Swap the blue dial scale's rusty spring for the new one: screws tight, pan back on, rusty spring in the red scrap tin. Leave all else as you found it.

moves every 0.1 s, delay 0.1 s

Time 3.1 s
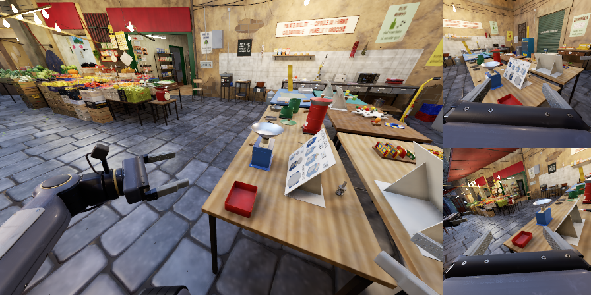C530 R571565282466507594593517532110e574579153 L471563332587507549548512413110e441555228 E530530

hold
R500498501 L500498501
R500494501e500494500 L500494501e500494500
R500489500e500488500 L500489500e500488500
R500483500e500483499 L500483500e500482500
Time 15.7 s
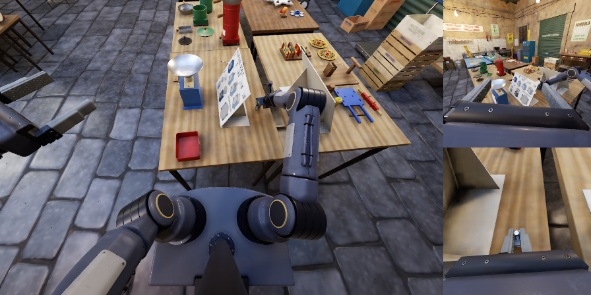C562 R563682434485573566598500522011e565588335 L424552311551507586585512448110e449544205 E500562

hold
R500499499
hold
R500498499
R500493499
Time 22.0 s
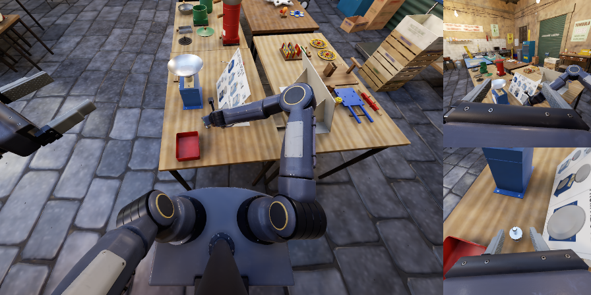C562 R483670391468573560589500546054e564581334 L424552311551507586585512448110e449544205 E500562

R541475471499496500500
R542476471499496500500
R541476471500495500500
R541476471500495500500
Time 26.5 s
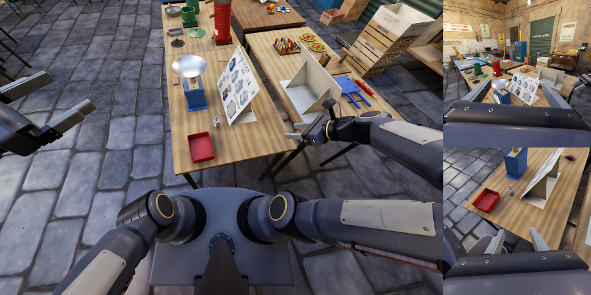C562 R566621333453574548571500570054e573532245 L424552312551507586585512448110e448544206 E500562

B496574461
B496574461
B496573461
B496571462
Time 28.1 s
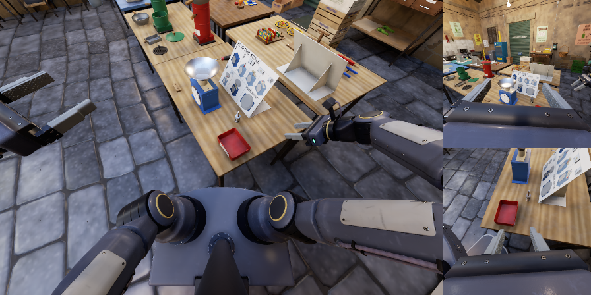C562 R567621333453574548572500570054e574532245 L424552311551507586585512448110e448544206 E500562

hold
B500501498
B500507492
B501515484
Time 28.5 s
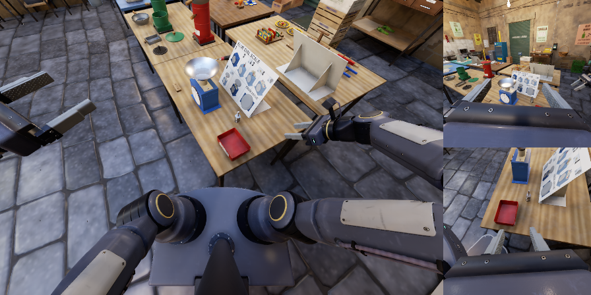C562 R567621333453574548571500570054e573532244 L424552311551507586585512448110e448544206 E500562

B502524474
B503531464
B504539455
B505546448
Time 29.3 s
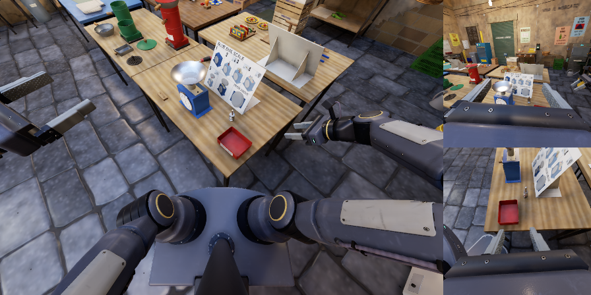C562 R567621333453574548571500570054e571532243 L423552312551507586585512449110e444544208 E500562

B510571419
B510571418
B510573415
B511574414
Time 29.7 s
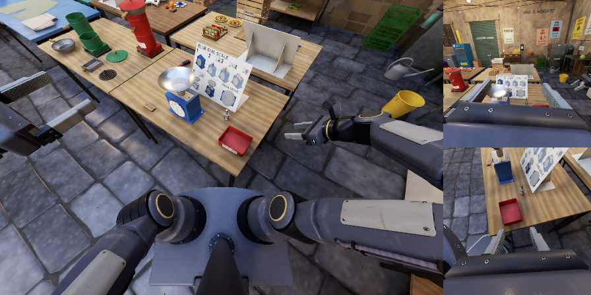C562 R567621333453574548571500570054e570532243 L424552312551507586585512448110e444544208 E500562

B511574416
B510571420
B509568422
B508565424
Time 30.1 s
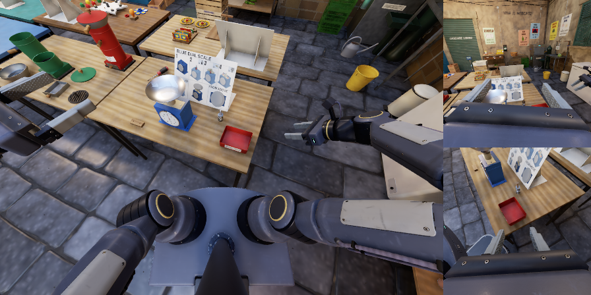C562 R567621333453574548572500570054e570532243 L424552312551507586585512448110e444544208 E500562

B507560431
B507555437
B506548446
B505542452
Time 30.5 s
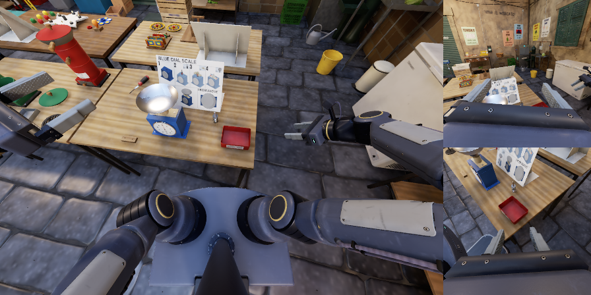C562 R567620333453574548571500570054e574532245 L424552312551507586585512448110e449544206 E500562

B503533462
B502525471
B501517481
B501509490
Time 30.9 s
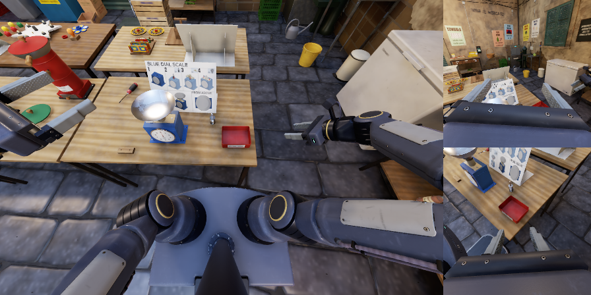C562 R567621333453574548572500570054e573532244 L424552312551507586585512448110e448544206 E500562

B502505497
B505509500
B508518500
B512527500
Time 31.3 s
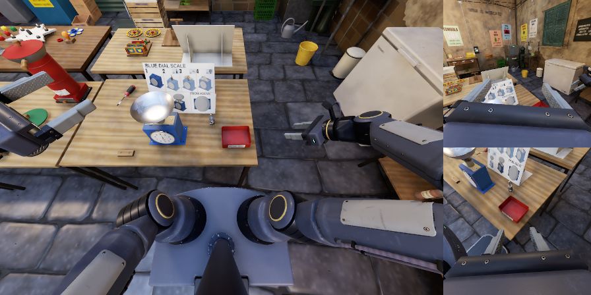C562 R566621333453574548571500570054e571532246 L423551312551507586585512448110e446544207 E500562

B516535500
B520543500
B524550500
B526556499
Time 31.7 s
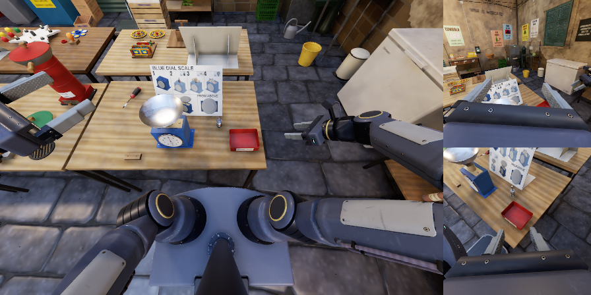C562 R566621333453574548571500570054e570532246 L423552312551507586585512449110e445544208 E500562

B528561499
B529563499
B531566499
B531567499
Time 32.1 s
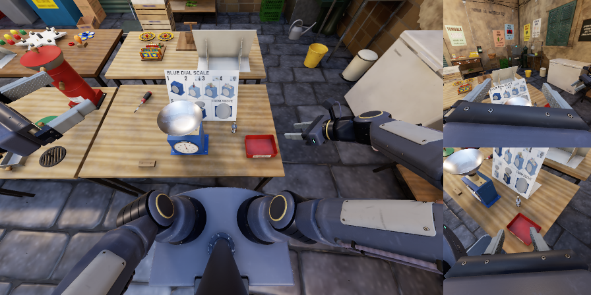C562 R567621333453574548571500570054e574532245 L424552312551507586585512448110e449544206 E500562

B530565499
B529564500
B528560499
B526557499
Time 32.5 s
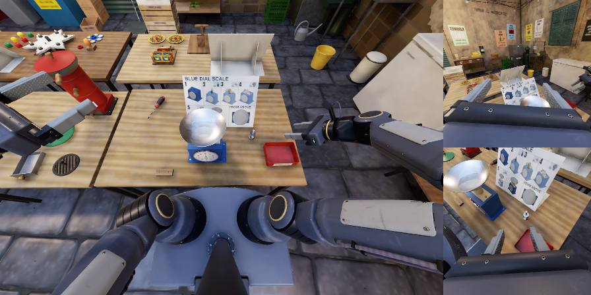C562 R567621333453574548571500570054e571532246 L424552311551507586585512448110e445544207 E500562

B524550499
B521544500
B517536500
B512528500
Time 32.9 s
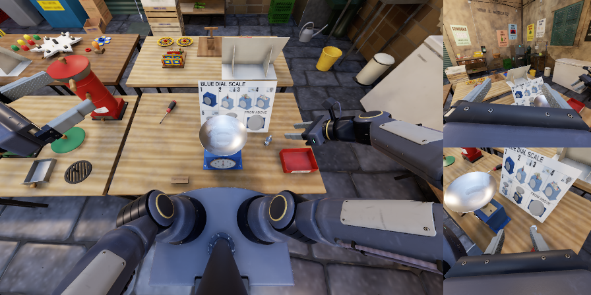C562 R567621333453574548571500570054e573532245 L424552311551507586585512448110e448544206 E500562

B509520500
B505510500
hold
hold
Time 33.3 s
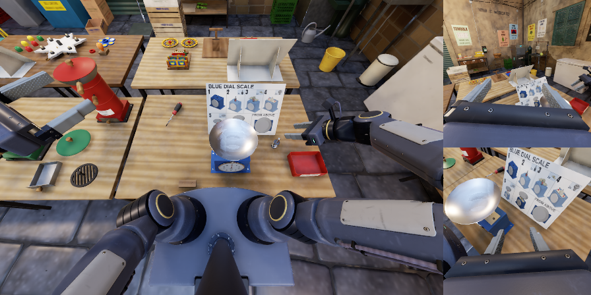C562 R567621333453574548571500570054e575532244 L424552311551507586585512448110e449544206 E500562

hold
hold
hold
hold
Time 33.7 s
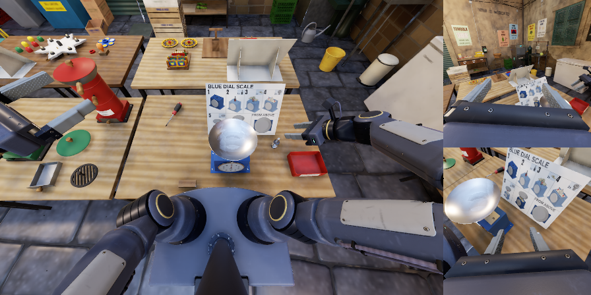C562 R567621333453574548571500570054e574532245 L424552311551507586585512448110e449544206 E500562

hold
L505507501502502507460
L512515503504505514460
L520525506505508521460
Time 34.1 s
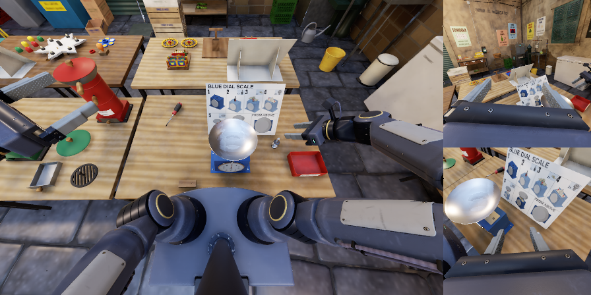C562 R567621333453574548571500570054e574532245 L425554312552509585583518447110e448544206 E500562

L525533508505511525500
L529539508505514528460
L531542509505516528460
L533544509506517527467
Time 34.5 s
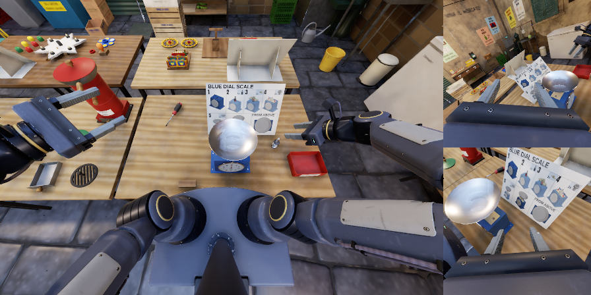C562 R567621333453574548571500570054e574532245 L438570316562525575556553436070e441545206 E500562

L533544508506518526500
L533543508507520525500
L533544508507522524500
L532544508507523523500
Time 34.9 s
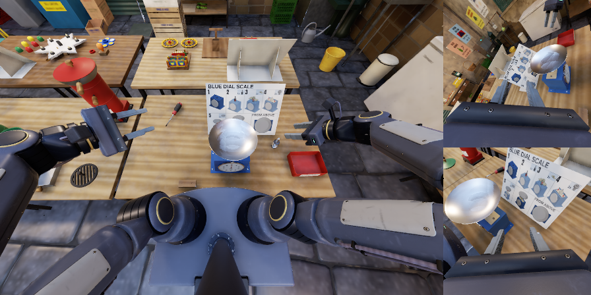C562 R567621333453574548571500570054e574532245 L450586319568539562520571433040e434543209 E500562

L532544508508523522500
L532543508509524520500
L532543507509526519500
L532543507508527518500
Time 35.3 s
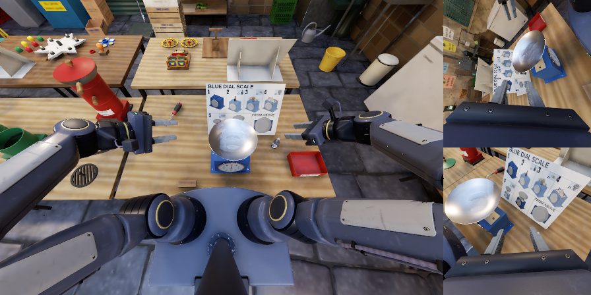C562 R567621333453574548572500570054e574532245 L465606322572556541470578445040e421536230 E500562

L531542507509527516500
L529539507510527514500
L525534506511525512500
L518525504508518508500
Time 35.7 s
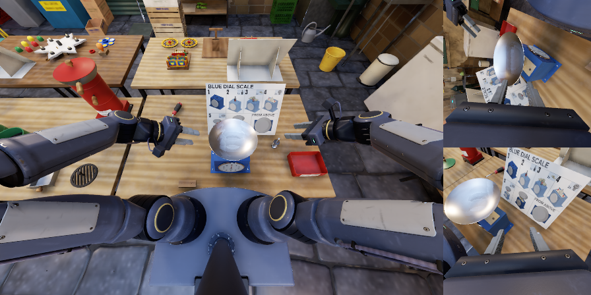C562 R567621333453574548572500570054e574532244 L476621325571566523441575470040e419533249 E500562

L511515502504511505500
L506507500502506503500
L502503500
L500501499500500500500
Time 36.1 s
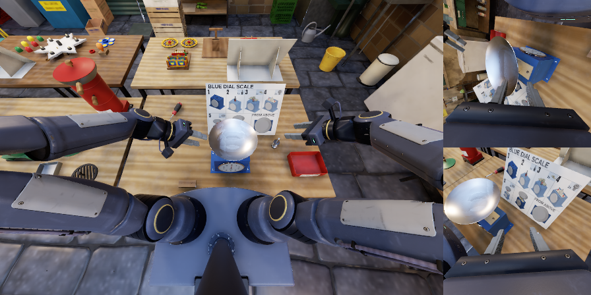C562 R567621333453574548571500570054e574532244 L480627326570570516432572485040e420532263 E500562

hold
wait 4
L499499499
hold
hold
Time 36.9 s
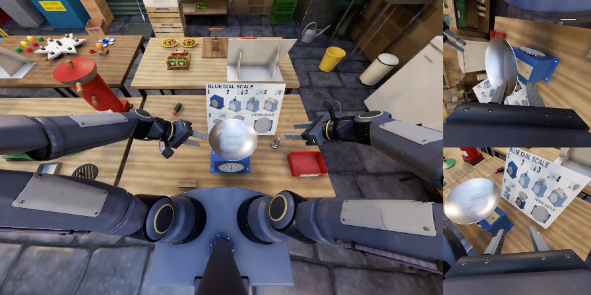C562 R567621333453574548571500570054e574532244 L480627325570570516432572484040e420532263 E500562

L500499499
hold
L501500499
L504504500
L509508501
L513512502
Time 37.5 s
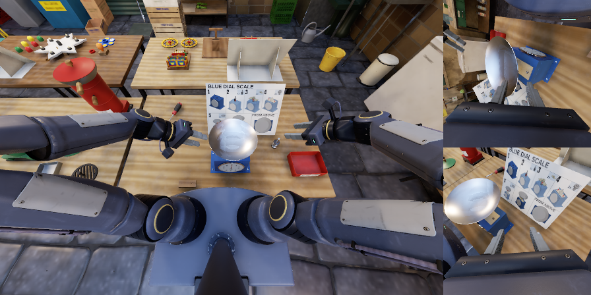C562 R567621333453574548571500570054e574532244 L481628326570570516432572484040e420532266 E500562

L515515503
L516516503
L516515503
L513512502
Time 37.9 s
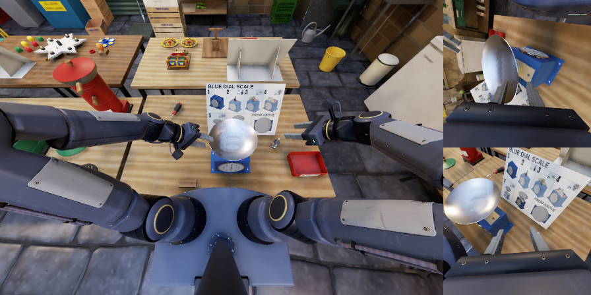C562 R567621333453574548571500570054e574532244 L488635327570570516432572484040e423533276 E500562

L509509501
L505505500
hold
hold
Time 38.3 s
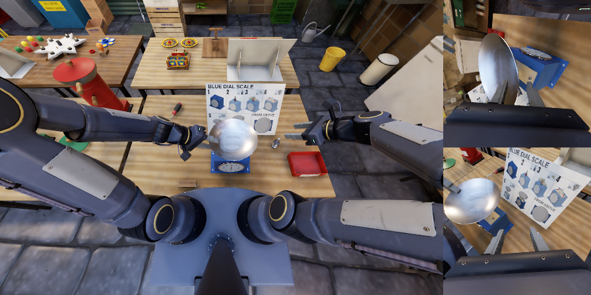C562 R567621333453574548571500570054e574532244 L491638328570570516432572484040e423534280 E500562

L499499499500500500460
hold
hold
hold
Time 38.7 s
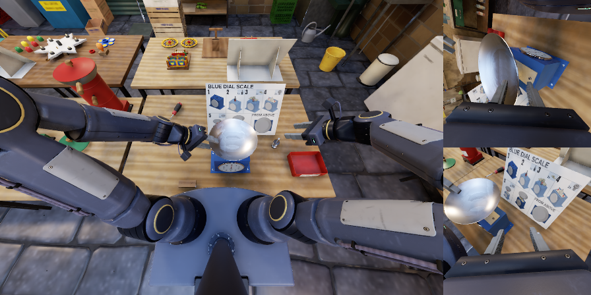C562 R567621333453574548571500570054e574532244 L491638328570570516432572484033e423534280 E500562

hold
hold
hold
hold
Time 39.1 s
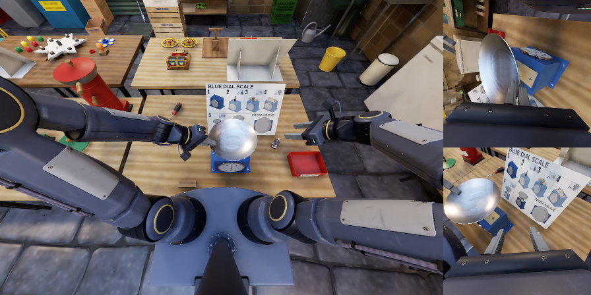C562 R567621333453574548571500570054e574532244 L491638328570569516432572484003e423534280 E500562

L499499499
L500491499
L500482500
L500476500
L500478499
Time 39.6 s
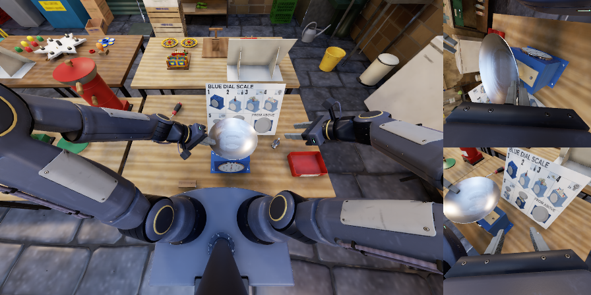C562 R567621333453574548571500570054e574532244 L491635328569571516431571484002e423533276 E500562

L499485499
hold
L500497499
hold
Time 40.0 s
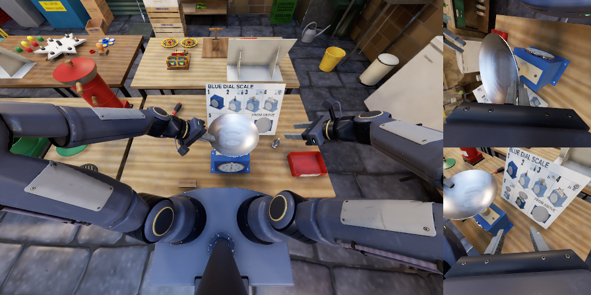C562 R567621333453574548571500570054e574532244 L491629328569570516432571484002e423532271 E500562

L500498499501500498500
hold
hold
L491498499500498499500
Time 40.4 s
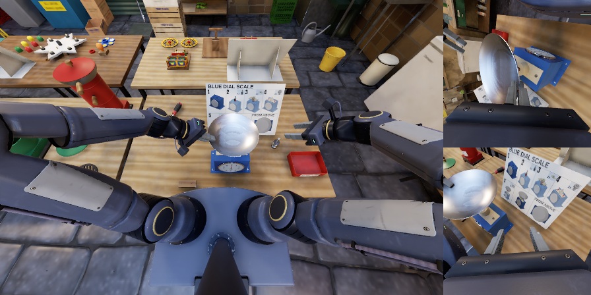C562 R567621333453574548571500570054e574532244 L491629328570570516432572484002e423532271 E500562

L480498500500495499500
L465499502501491499500
L456503503501488499500
L451511503500486499500
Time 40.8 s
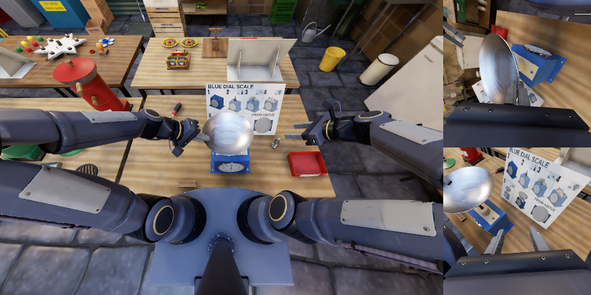C562 R567621333453574548571500570054e574532244 L481629329568570523434572478002e420532264 E500562

L451520503500485499500
L451527503500485499500
L452530503500485499500
L453531503500485500500
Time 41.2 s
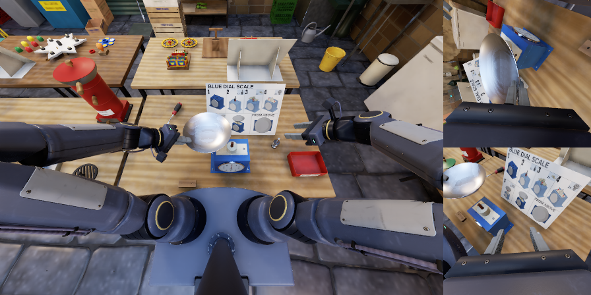C562 R567621333453574548571500570054e574532244 L461638331563569537441572465002e418533267 E500562

L453530502500485500500
L452530502500485500500
L451530503500484499500
L453530503500485500500
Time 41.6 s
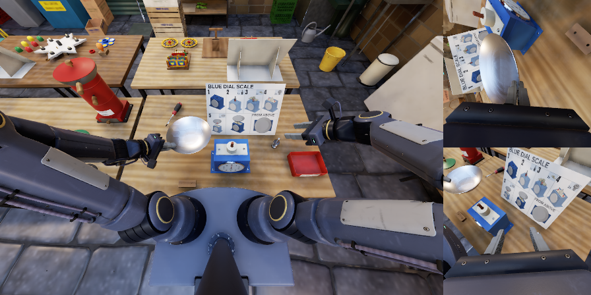C562 R567621333453574548571500570054e574532244 L441651332553569549450572452002e413538279 E500562

L451531502501485500500
L453530502501485500500
L452530502500484499500
L453529502500485499500
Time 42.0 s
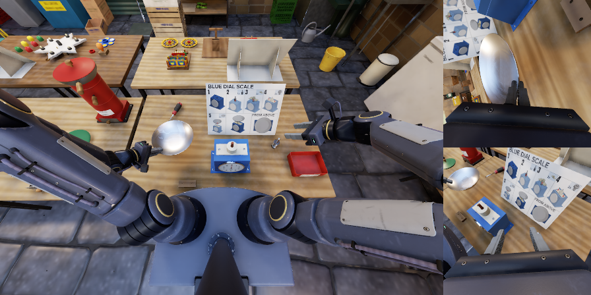C562 R567621333453574548571500570054e574532244 L421665334540569560462572442002e404548290 E500562

L453529502501486500500
L454529501501486500500
L457527501501487500500
L467524501501490500500
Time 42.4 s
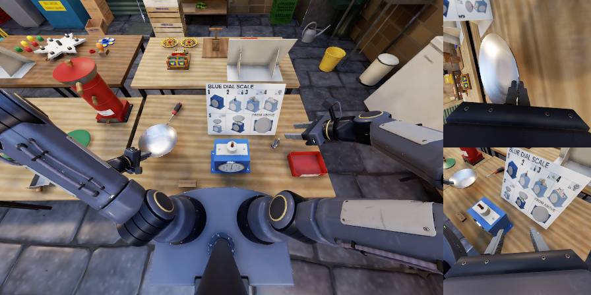C562 R567621333453574548571500570054e574532244 L402677335528569566475572435002e394560297 E500562

L478521500501493500500
L490516500
L498512500500499501537
L501506500
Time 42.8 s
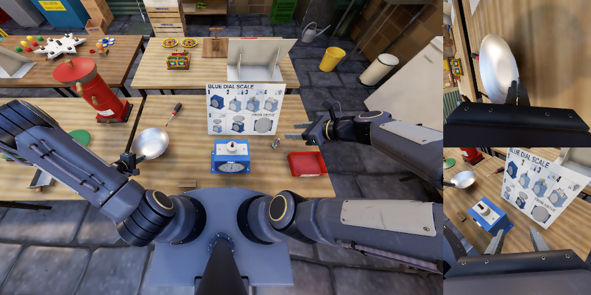C562 R567621333453574548571500570054e574532244 L393685335522570569480572433002e390567299 E500562

L502501499501500500500
hold
hold
hold
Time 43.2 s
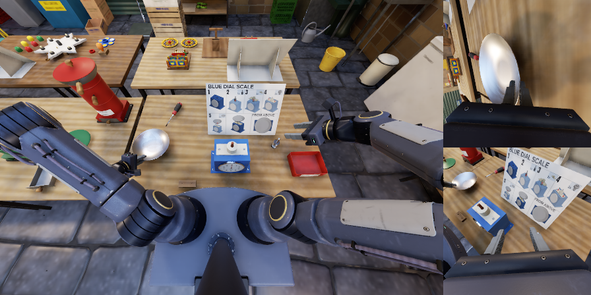C562 R567621333453574548571500570054e574532244 L393687335521570569480572433024e390569300 E500562

hold
hold
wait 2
L498493493
L496485486
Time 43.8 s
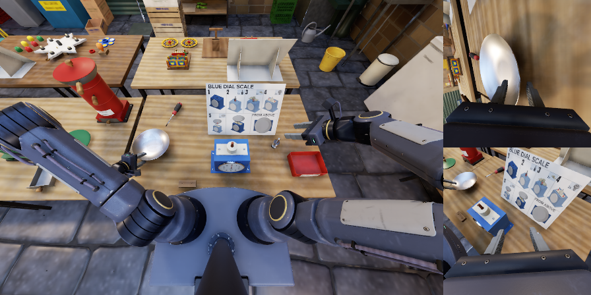C562 R567621333453574548571500570054e574532244 L393687335521569569480572434039e390568299 E500562

L494475478
L494468478
L499462495499500500500
L506462518498500499516
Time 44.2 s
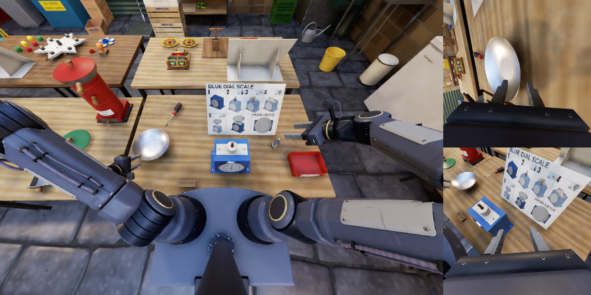C562 R567621333453574548571500570054e574532244 L391676328521570569480572433039e394557291 E500562

L512473538497496495500
R500499500501498500500 L515489547495491490500
R494498504505489497500 L516499553493485485500
R488497508510479493500 L515502553492481482500
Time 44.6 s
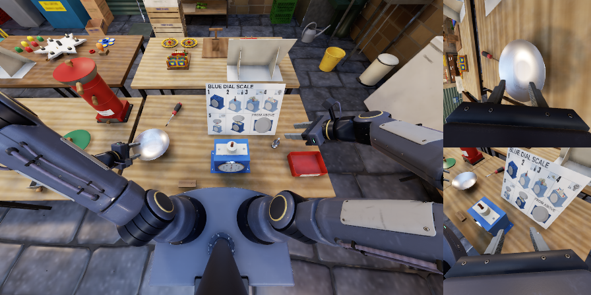C562 R567621333453574548571500571054e574532245 L395668341522571567489570429056e401551291 E500562

R480495514516468491500 L516503553492478480500
R473493519521459491500 L516503554492478480500
R468491523524455492500 L516504554492478480500
R465490524526454494500 L516504554492477481500
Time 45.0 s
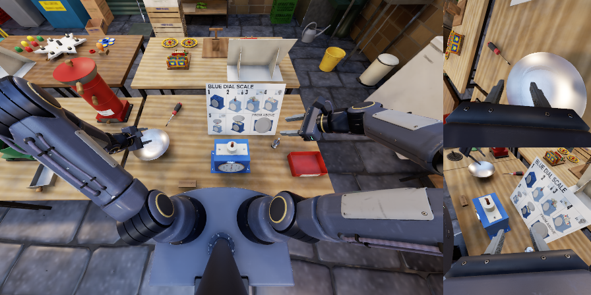C562 R559619338442571541535476591054e577532253 L401669363523573564528558424055e405554301 E500562

R464489524529455497500 L516505553492477481500e517515530
R464489525531456500500 L516505553492477481500
R465490525532458502500 L515508552492478480500
R466490524534459504500 L515510552491477480500
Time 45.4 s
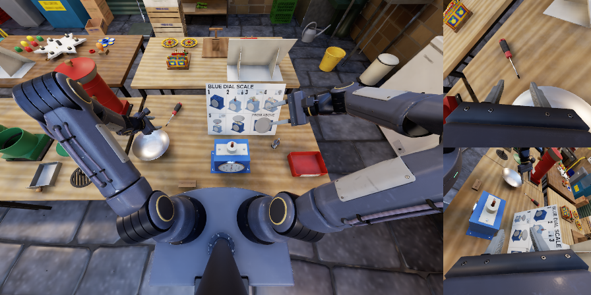C562 R543614350423560522470437572054e581536275 L409672388523575562568533435055e413562316 E500562

R469490522536462505500 L514512547491477481500
R473490519536466506500 L513512543492477482500
R481493513527476506500 L508510529495483487500
R486495508517485505500 L506507519497490492500
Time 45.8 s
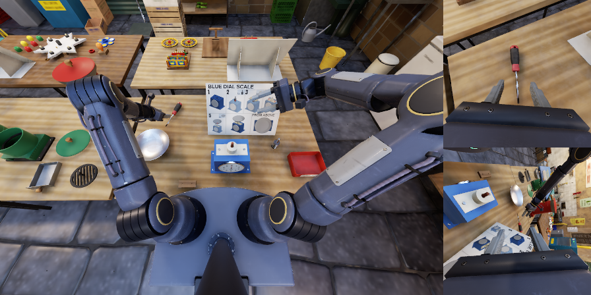C562 R531611359413548505453413513054e583542290 L415677407524576560590505457055e422573326 E500562

R493497504508493503500 L503503509498495497500
R497498501503498501500 L501501504
R499499499501500500500
hold
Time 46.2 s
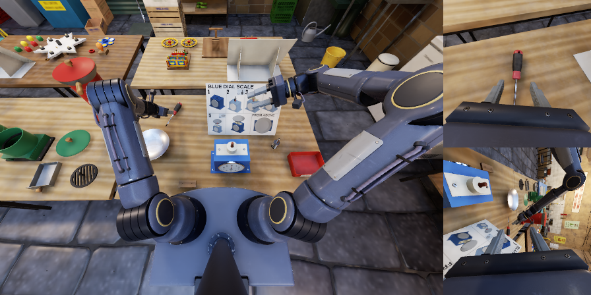C562 R528610361411545502455411499054e584544292 L416679411523577559593500463055e424575328 E500562

R500499499
L500499499
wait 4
R500499498
R500499497
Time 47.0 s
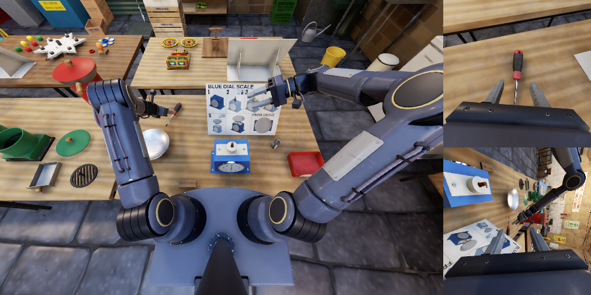C562 R528610361411545502455411498054e584544292 L416679411523577560593501463055e424575329 E500562

hold
hold
hold
L502506505
L504514511
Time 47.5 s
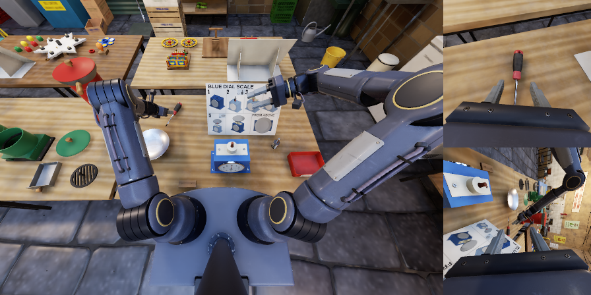C562 R528610361411545502455411498054e584543292 L416679411523577560593501463055e424576329 E500562

L506523517500500499500
L507526520
L507525519
L507518515501500500500
